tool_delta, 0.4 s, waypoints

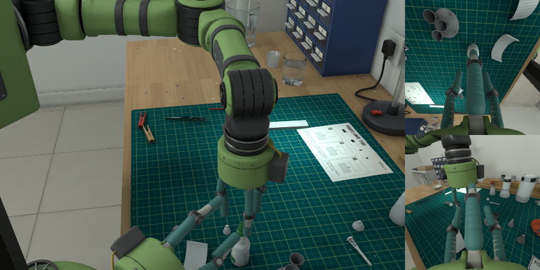R 12 432 409, 68 -7 73, 63 -45 -63, 56. L 59 508 494, 1 100 -1, -79 0 -62, 50. Camera 623, -1 57 82, 100 1 0

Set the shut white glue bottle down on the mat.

R502499499501500500500 L448512445506521500510
